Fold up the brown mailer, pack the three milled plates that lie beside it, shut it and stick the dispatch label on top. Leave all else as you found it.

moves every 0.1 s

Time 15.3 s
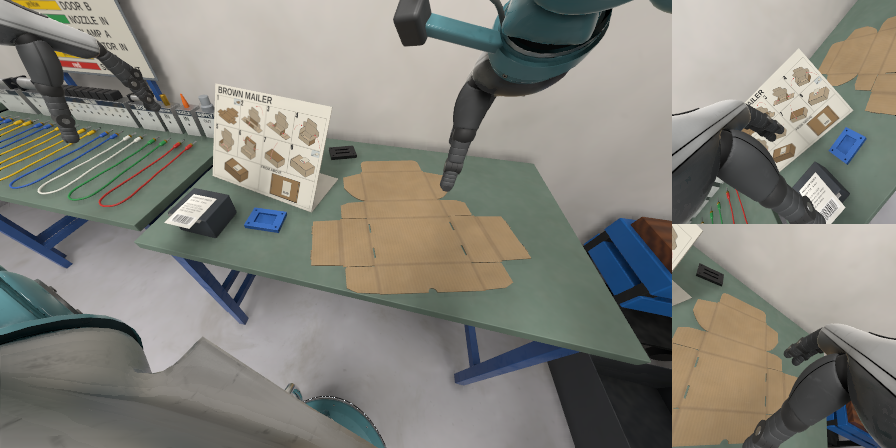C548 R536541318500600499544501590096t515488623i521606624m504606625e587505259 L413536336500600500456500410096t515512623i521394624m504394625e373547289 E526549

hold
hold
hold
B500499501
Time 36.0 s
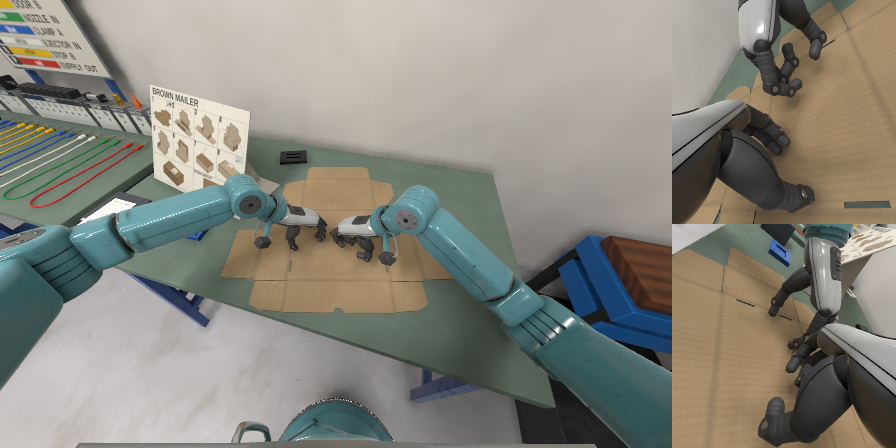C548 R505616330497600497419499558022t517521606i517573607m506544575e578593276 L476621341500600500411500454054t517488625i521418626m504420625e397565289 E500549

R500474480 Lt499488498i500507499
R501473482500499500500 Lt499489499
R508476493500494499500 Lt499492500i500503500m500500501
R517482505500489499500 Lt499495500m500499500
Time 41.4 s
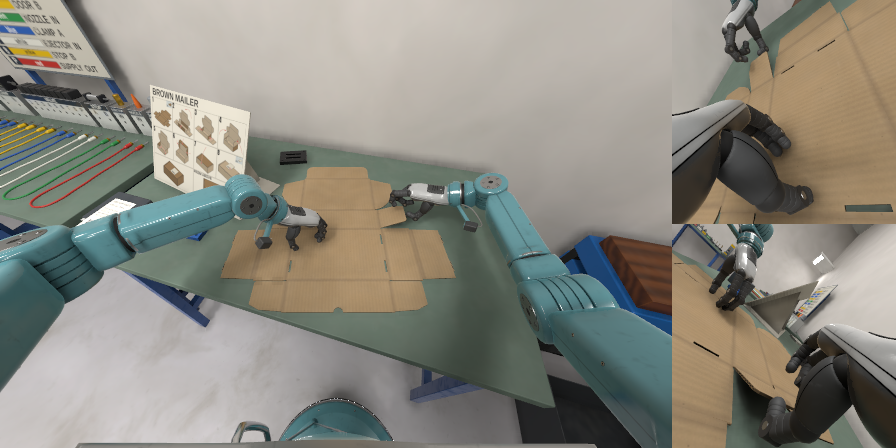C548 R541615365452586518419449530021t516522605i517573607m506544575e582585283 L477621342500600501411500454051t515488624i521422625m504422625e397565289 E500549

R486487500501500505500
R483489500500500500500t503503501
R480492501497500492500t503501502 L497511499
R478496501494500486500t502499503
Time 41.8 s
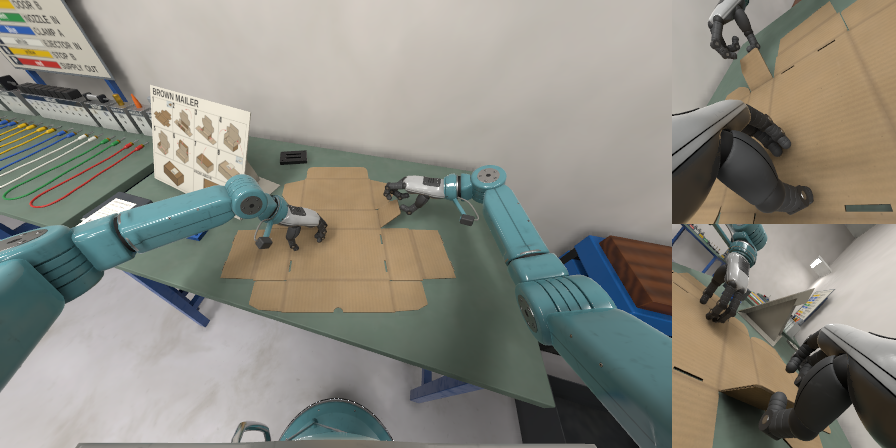C548 R535609365454587518418450530017t518526604i517573607m506544575e581585283 L477621342500600501411500454051t516488624i521422625m504422625e397565289 E500549

R477500501493500484500
R477504501493500483500t501496504 L497511499
R476509501493500482500t501495504
R475513500493500482500t500493505
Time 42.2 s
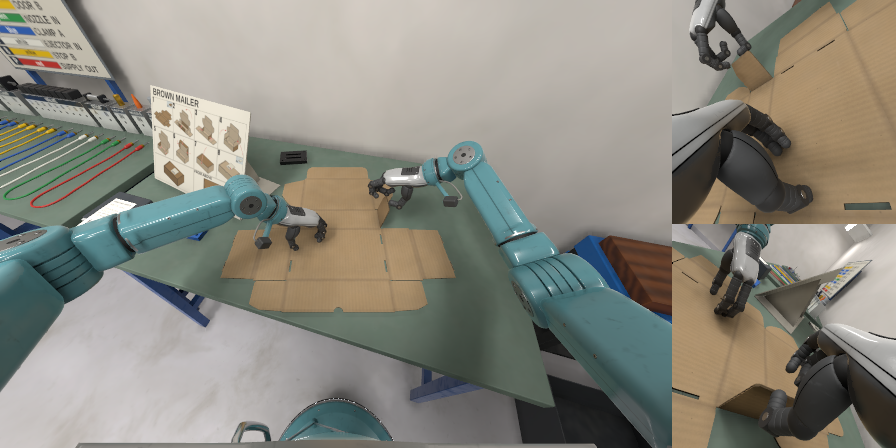C548 R527607366476597509409475533015t519528603i517573607m506544575e577579289 L476621342500600501411500454051t516487624i521421625m504421625e397565289 E500549

R473517500493500483500t499491506
R473521500494500485500t498489507
R471515502497500489500t498494502
R473514501498500493500t499498500
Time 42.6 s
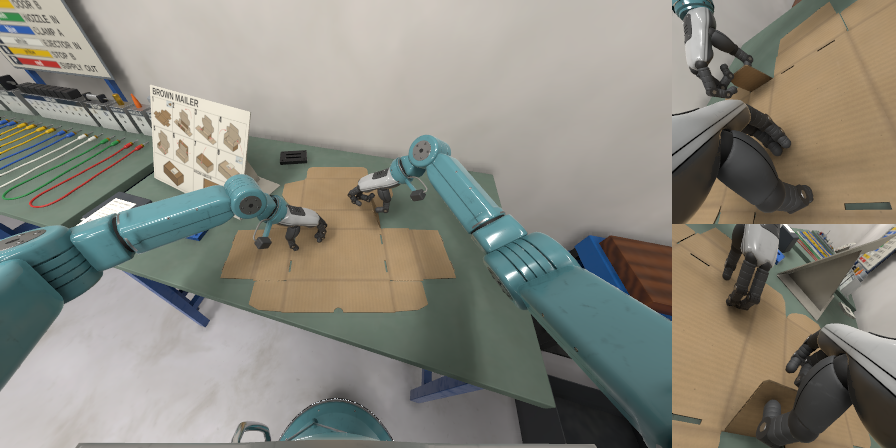C548 R517613365498600501406497534025t517518610i517573607m506544575e567575294 L477621341500600501411500454051t516487624i521421625m504421625e397565289 E500549

R477515501t499500499
R482516501t500502498
R487516501t500503498
R492512501t500503498
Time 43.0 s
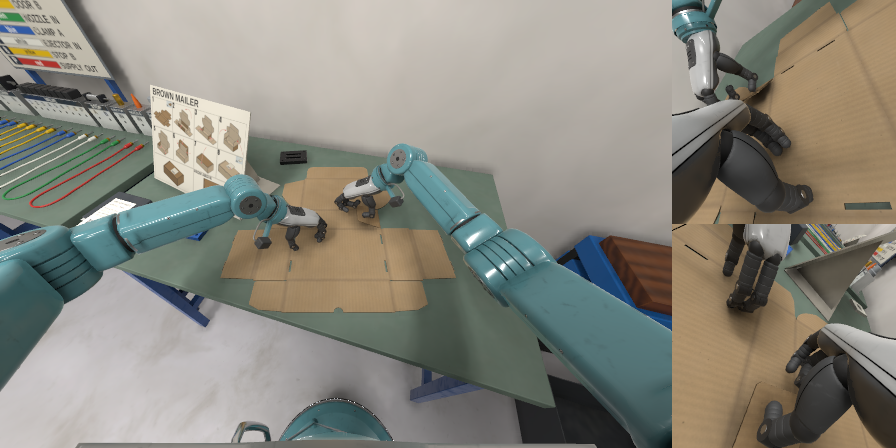C548 R509620365500600500406500534025t516518608i517573607m506544575e561575295 L477621342500600501411500454051t516487624i521421625m504421625e397565289 E500549

R496507501t500503499
R503497501t500503499
R511486501
R517478501
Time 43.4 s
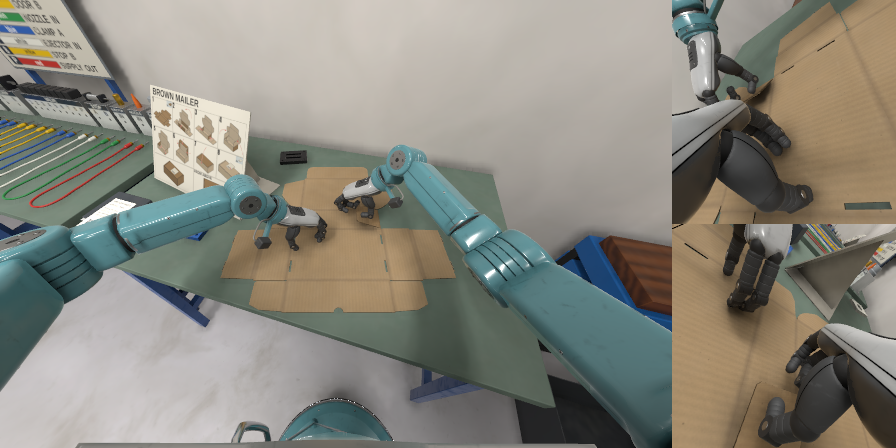C548 R510618365500600500406500534021t516522606i517573607m506544575e562575295 L477621342500600501411500454051t516487624i521421625m504421625e397565289 E500549

R520476501
R520475501
R518474501e517490502
R518477493500499500500
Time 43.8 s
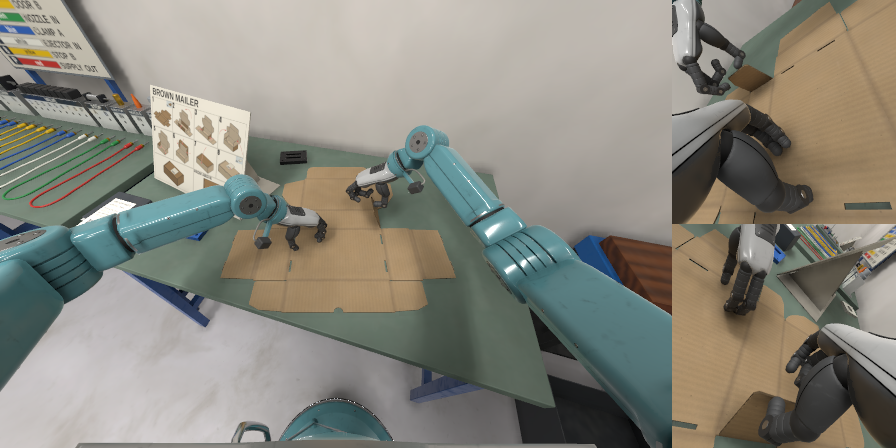C548 R518607365500600500406500534021t516522606i517573607m506544575e569572295 L477621342500600501411500454051t516487624i521421625m504421625e397565289 E500549

R521484479500497501500t500499500
R524491468500495503500
R525494463500494503500
R525495461500494503500
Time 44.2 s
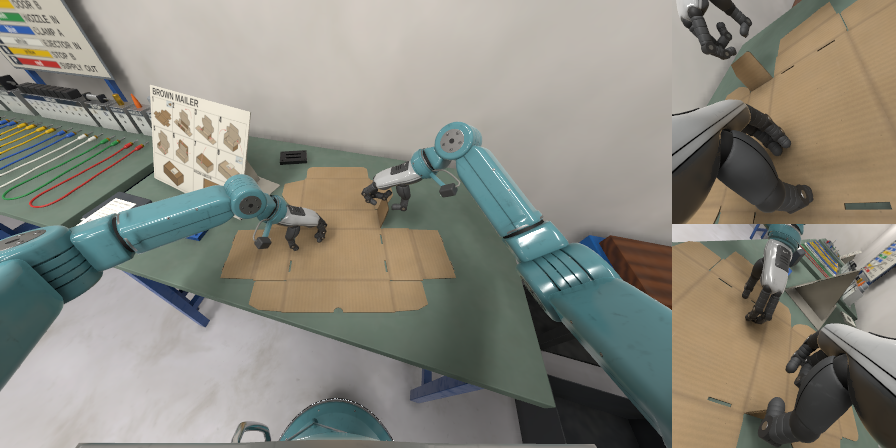C548 R528601353497600502404497529022t516521606i517573607m506544575e582577288 L476621341500600501411500454051t516487624i521421625m504421625e397565289 E500549

R525496461500494503500
R525496462500493503500
R524496462499493503500
R518496470499495503500
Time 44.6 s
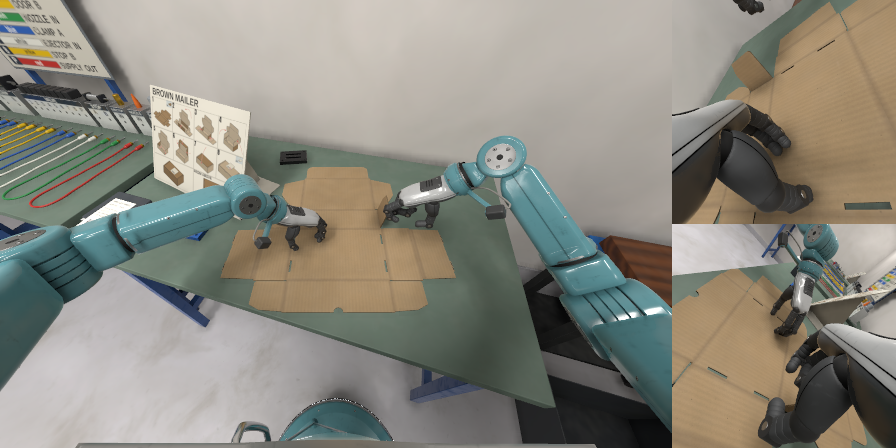C548 R538599336493600502402492520022t516521606i517573607m506544575e596581276 L477621341500600501411500454051t516487624i521421625m504421625e397565289 E500549

R509499485
hold
hold
hold
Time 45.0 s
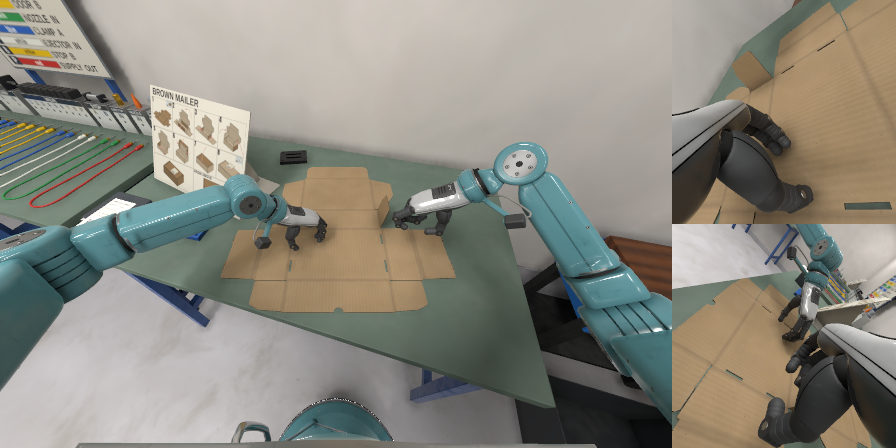C548 R540599332491600502402491518022t516521606i517573607m506544575e599582273 L477621341500600500411500454051t516487624i521421625m504421625e397565289 E500549

B499500500
B491500500
B479500500
R500499499 B471500500
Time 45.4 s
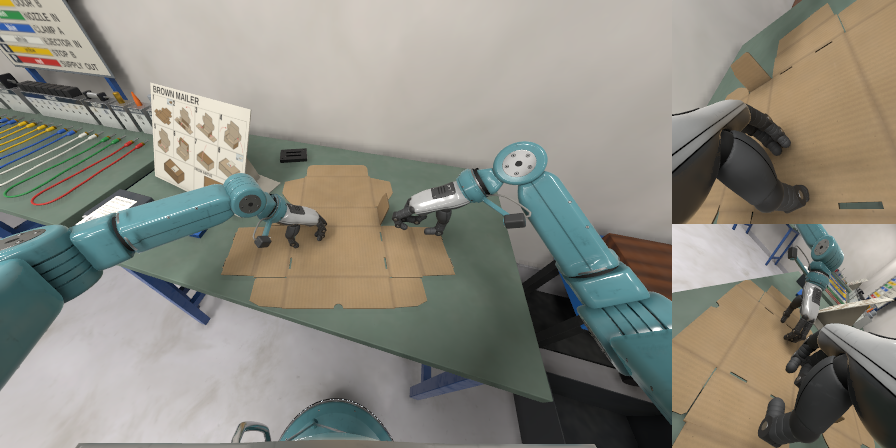C548 R540599331491600501402491518022t516521606i517573607m506544575e599582272 L476621342500600501411501454049t511484623i521420625m504420625e397565288 E500549

B475500500
hold
hold
hold
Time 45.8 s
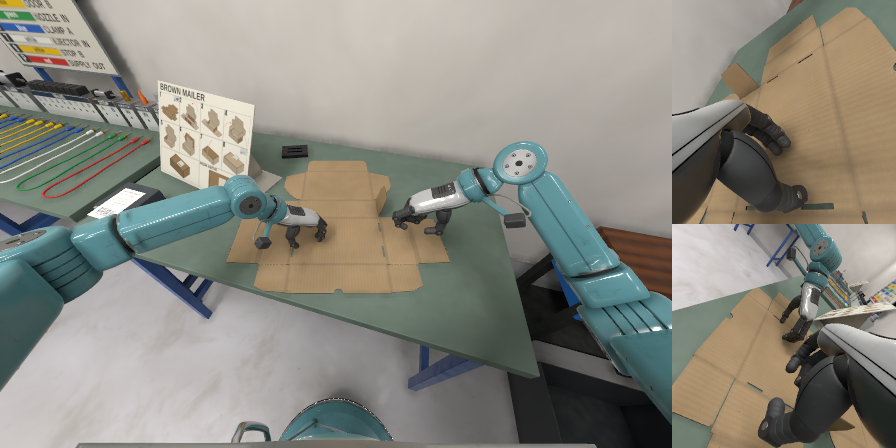C548 R540598332491600502402491518022t516521606i517573607m506544575e599582273 L477621342500600501411501454049t512485624i521421625m505421625e397565289 E500549

hold
hold
hold
R504507517501506502500 L500488501500500500500
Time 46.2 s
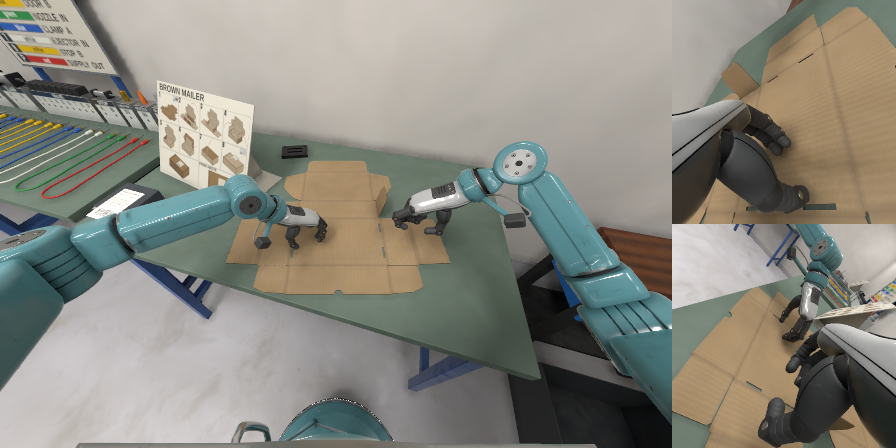C548 R540598332491600502402491518022t516521606i517573607m506544575e599582273 L477621342500600501411501454049t512485624i521421625m505421625e397565289 E500549

R508514532501511503500 L498475502
R509517537502513504500 L490471510502500497500t501501501i500499501
R509516537502514504500 L479479517502500495500t501501500i500499500
R509517538502514504500 L470488526503500494500
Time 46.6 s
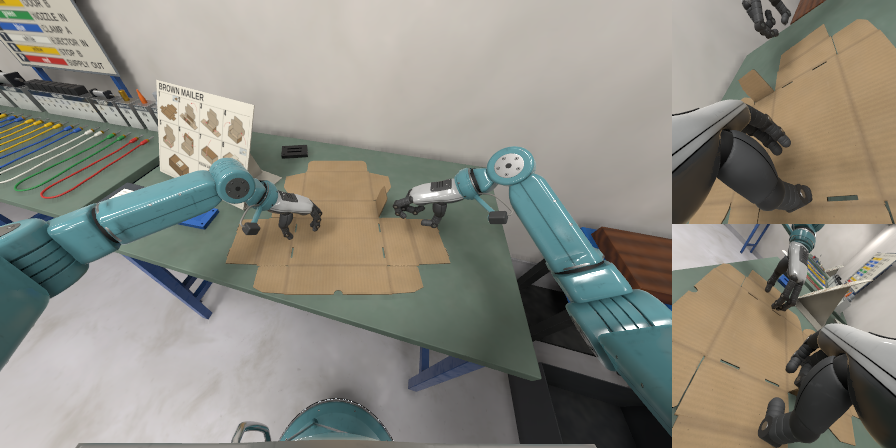C548 R544604346486599505407485534022t516521606i517573607m506544575e596583275 L472611345503600502411504454052t515487625i521420626m504420626e394562288 E500549

R509517538503514504500 L465495531503500493500
R510517537503514504500 L463498533504499493500
R509516537503514503500 L463498532504499493500
R509517537503514503500 L462499532504500493500
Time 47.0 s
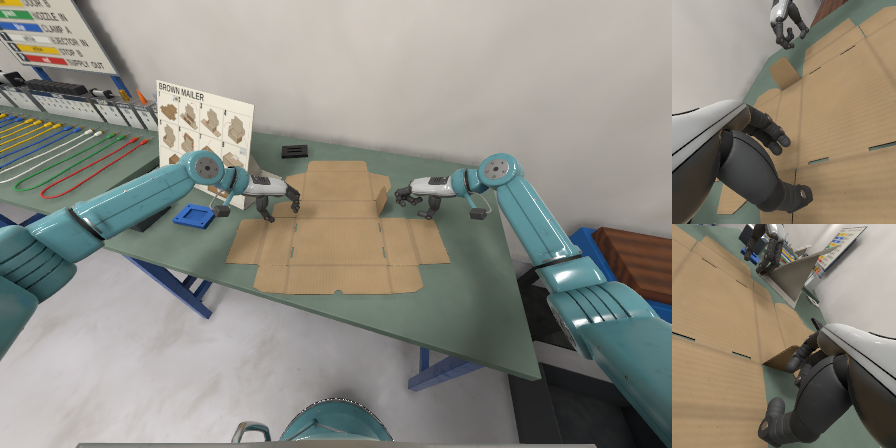C548 R547611362482598511417479551022t516521606i517573607m506544575e590583279 L458609359514599508412516454052t515487624i521420625m504420626e392563286 E500549

R508518535502513503500 L463501531504500493500
R506520526502509503500 L470506527504500494500
R504521516502505501500 L478512522503500496500
R502521508501503500500 L488519513501500498500
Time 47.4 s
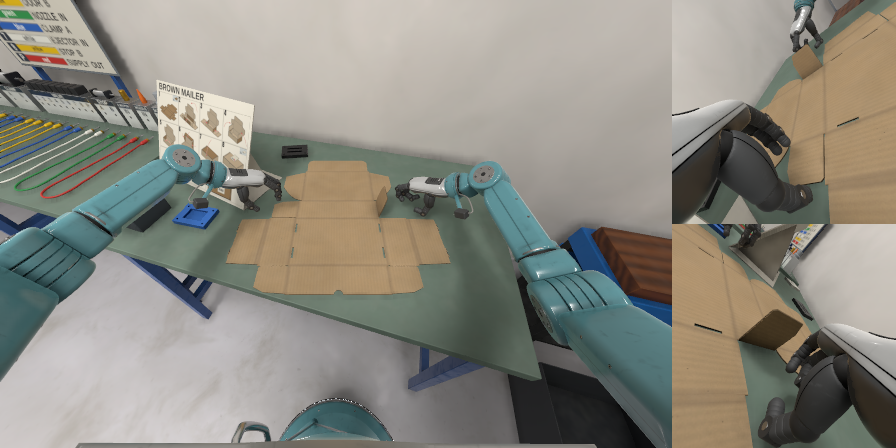C548 R550619373480597516425474561022t516521606i517573607m506544575e585583282 L445611370523597512414526455052t515487624i521420625m504420626e396566288 E500549

R500519503 L496521505
R500512493 L499514494
R500505483 L500505484e482502486
R500503478t501500500 L499501479
